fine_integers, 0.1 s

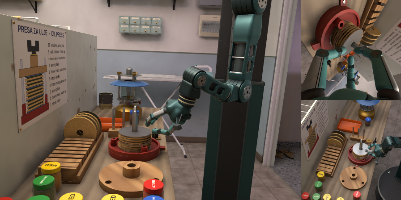R 274 -310 94, -13 -81 -57, -11 -56 82, 23, tips 0 -23 152, 16 9 152, -16 9 152. Base. Camera 1172 -85 374, -95 -25 -20, -26 96 4
27423,-31020,9444,21742,-1878,-777,2345,0,-2258,15171,1645,950,15183,-1603,925,15239,0,0,0

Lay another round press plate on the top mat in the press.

28278,-31249,10492,21965,-3591,-86,389,0,-1660,14908,545,350,14683,-503,325,14639,-2,0,2
